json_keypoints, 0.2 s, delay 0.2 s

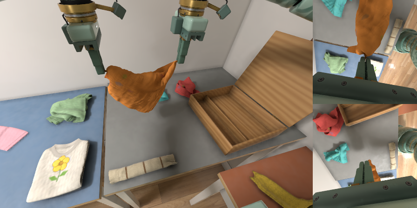R 532 -194 315, 0 8 -100, -100 1 0, 1. L 530 58 315, -1 0 -100, -100 0 1, 3. Base. Head -14 46. Camera 175 -20 502, 68 -17 -72, -25 -97 0
{"right": {"points": [531.5, -203.5, 434.2, 542.7, -193.9, 314.7, 521.2, -193.6, 314.6]}, "left": {"points": [531.2, 57.2, 434.9, 518.8, 57.5, 315.0, 541.3, 57.5, 314.8]}, "base": [0.0, 0.0, 0.000], "head": [-0.251, 0.798]}

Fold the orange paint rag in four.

{"right": {"points": [531.8, -203.0, 434.4, 542.7, -193.4, 314.8, 521.3, -193.1, 314.8]}, "left": {"points": [531.7, 56.6, 435.1, 518.8, 57.0, 315.2, 541.8, 57.0, 315.0]}, "base": [-0.1, 0.1, 0.000], "head": [-0.248, 0.799]}
